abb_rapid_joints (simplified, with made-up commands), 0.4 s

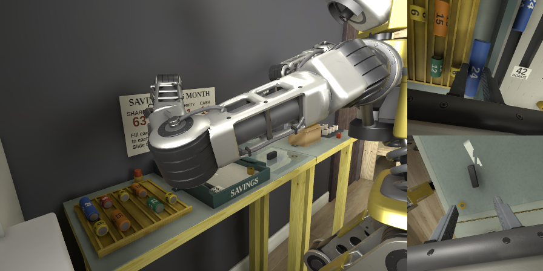R joints 110 41 -109 126 -81 76 -3, 336 -126 914, 0 0 -100, 100 -10 0, 61. L joints 52 60 -43 108 74 -103 31, 429 314 897, 7 -1 -100, -11 -99 0, 24. Torso joints 361. Base. Camera -47 671 1125, 68 -69 -25, -72 -69 -5
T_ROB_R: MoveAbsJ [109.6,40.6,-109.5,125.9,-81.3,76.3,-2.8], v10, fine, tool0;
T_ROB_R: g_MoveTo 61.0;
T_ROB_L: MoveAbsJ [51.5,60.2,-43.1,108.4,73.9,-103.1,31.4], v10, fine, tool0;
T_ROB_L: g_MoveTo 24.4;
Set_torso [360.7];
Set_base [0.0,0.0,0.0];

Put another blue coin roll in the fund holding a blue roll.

T_ROB_R: MoveAbsJ [109.7,40.6,-109.4,125.9,-81.2,76.3,-2.7], v10, fine, tool0;
T_ROB_L: MoveAbsJ [57.1,50.5,-53.0,107.6,70.5,-102.0,40.5], v200, fine, tool0;
T_ROB_L: g_MoveTo 0.3;
Set_base [-0.2,0.0,0.0];
